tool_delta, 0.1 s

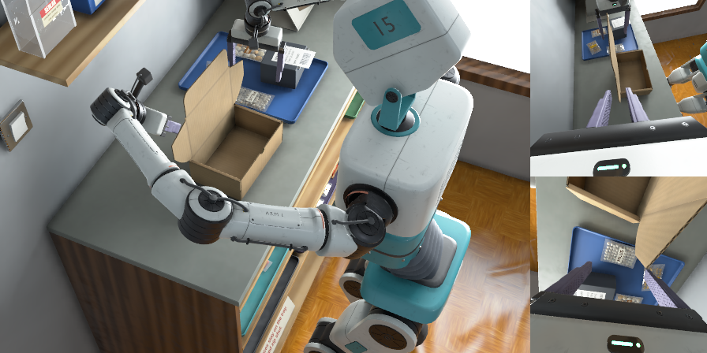R -41 1346 1499, -4 99 11, -97 -7 25, 124. L -239 1177 1130, 29 78 56, 89 0 -46, 34. Base. Camera 2309, -1 77 64, 100 1 0

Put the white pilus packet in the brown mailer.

R506520500507508515500 L500500500500500500500 B500500500
